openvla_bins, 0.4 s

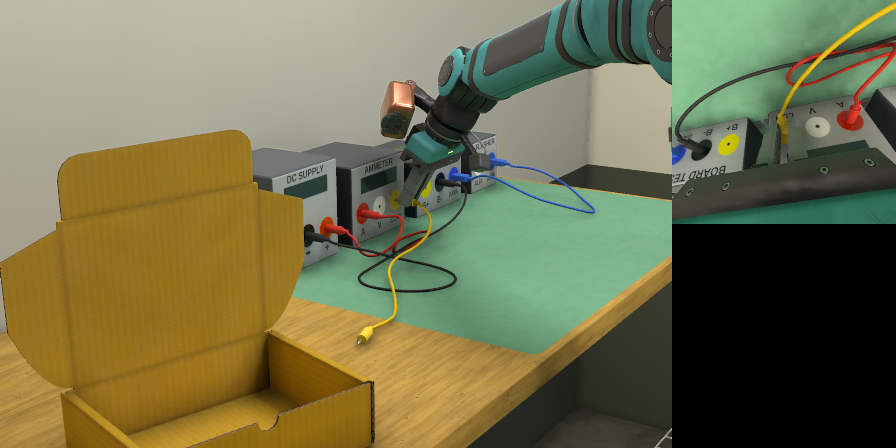R 117 -44 1677, -38 76 52, -59 24 -77, 10. Base. Camera 1340, -2 -96 -28

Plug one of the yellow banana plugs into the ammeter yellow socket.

123 127 132 130 127 130 1 128 128 128
